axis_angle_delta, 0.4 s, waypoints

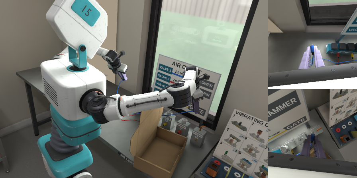R 629 -323 1043, 33 -12 -94, -48 -88 -6, 13. L 508 210 1055, 58 20 -79, 33 -95 0, 13. Base. Camera -304 -831 1669, 58 67 -47, 78 -63 8

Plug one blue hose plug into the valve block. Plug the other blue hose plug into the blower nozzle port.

right position: -2.8 -5.7 -9.6; rotation: 0.29 -0.13 0.95 27.7; gripper: 0.0
left position: -1.3 -8.8 -10.9; rotation: 0.01 -0.16 -0.99 6.6; gripper: 0.0
base: 0.0 0.0 0.0
